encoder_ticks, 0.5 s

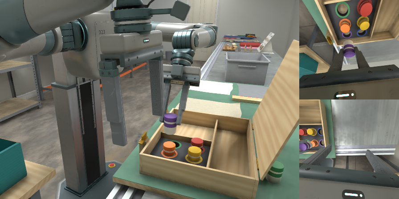R joints 93 65 -72 92 -91 106 -153, 602 -498 257, 9 0 -100, 0 -100 0, 128. L joints 89 1 -89 90 -97 56 12, 564 -272 161, 9 -56 -82, 98 18 -1, 39. Torso joints 674. Base. Camera 808 -829 447, -46 82 -35, 87 50 1
3102,2784,1230,3096,1018,3253,307,128,3063,2056,1030,3074,942,2687,2180,39,674,0,0,2048

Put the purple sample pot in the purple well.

3102,2784,1231,3097,1018,3253,307,128,2983,1999,981,2995,872,2630,2166,35,674,0,0,2048
